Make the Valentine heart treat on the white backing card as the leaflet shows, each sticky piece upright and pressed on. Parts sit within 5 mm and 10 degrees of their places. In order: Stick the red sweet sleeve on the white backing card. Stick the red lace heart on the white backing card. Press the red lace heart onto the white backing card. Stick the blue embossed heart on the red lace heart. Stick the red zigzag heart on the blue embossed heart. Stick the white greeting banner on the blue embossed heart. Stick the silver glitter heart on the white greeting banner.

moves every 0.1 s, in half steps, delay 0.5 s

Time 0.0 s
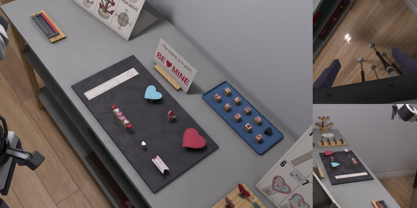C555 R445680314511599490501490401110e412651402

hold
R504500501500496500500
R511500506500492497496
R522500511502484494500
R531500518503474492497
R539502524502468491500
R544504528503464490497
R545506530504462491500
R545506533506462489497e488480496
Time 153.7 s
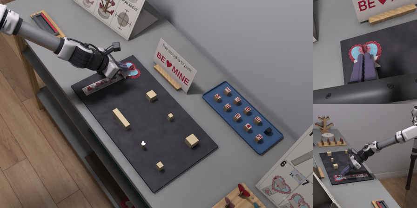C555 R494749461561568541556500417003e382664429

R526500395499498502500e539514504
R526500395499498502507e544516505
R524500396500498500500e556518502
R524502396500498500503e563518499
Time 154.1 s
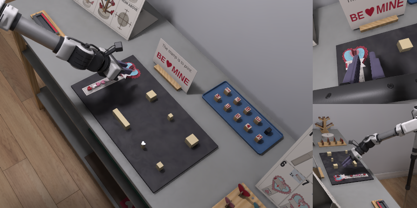C555 R497740449560568542557500418022e383655428

R526500395500498500500e570516497
R526500395499498502500e579518491
R524502396499496502500e584520487
R523504398e590522479
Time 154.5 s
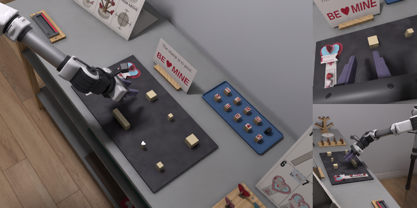C555 R502739427559568543558500419036e390658429

R522506407e585522476
R518508419
R513508442500498500500
R509506464
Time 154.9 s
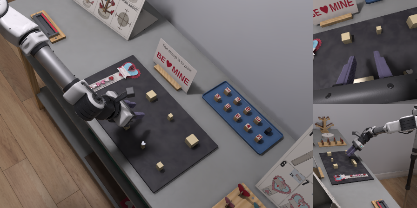C555 R508740404558569543560500420039e405662428

R505502484
hold
hold
hold
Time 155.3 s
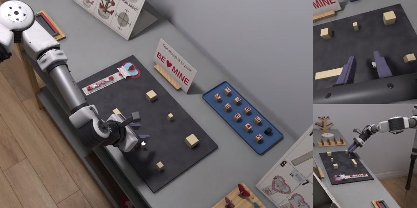C555 R512741386558569544561500421039e422667424

R505510504500502500489
R507520508502502501487
R507530508
R505532504
R503526502
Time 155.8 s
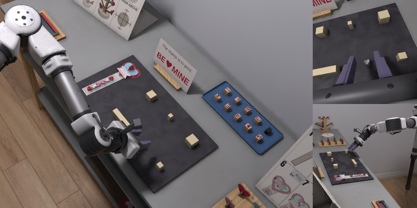C555 R513741382558569545561500421039e427669422

R502514501
R500506500
hold
hold
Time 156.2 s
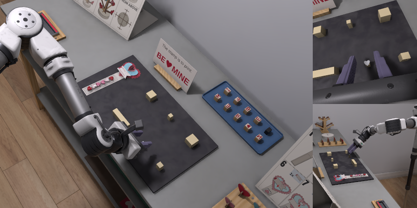C555 R514745384558569544561501421032e427671422

R500500500500502500485
hold
hold
hold
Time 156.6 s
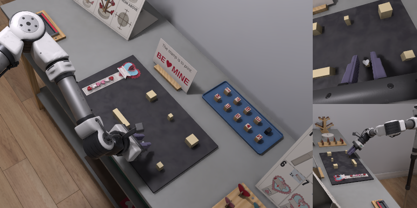C555 R515749384558569544561500421026e428673422

hold
hold
R500484500e501482498
R499466504
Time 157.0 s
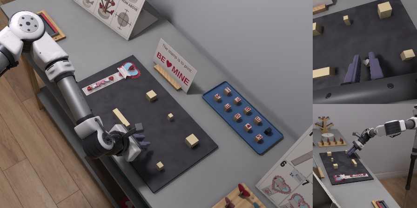C555 R515749384558569544560500420014e427673422

R493456522
R486458547
R478472573498502499500
R474488595e409472525
R472498606500502500500e409474519
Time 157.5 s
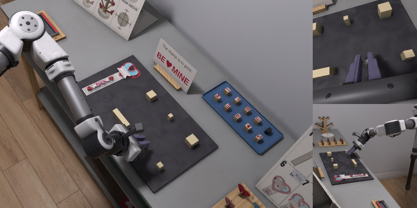C555 R515748384558569544560500420014e427672422

R469500606500504500500e410476513
R469500606e416482510
R469500606500502500500e421484506
R469500606500502500500e430482501
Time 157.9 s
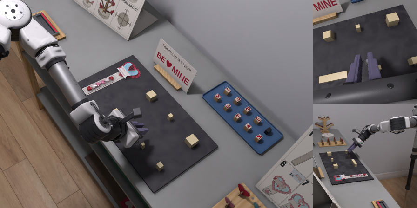C555 R512740393558569544560500420014e417665425

R469502606e440480498
R470506605500502500500e451484496
R471514603500504500500e460496497
R473524594e468504499
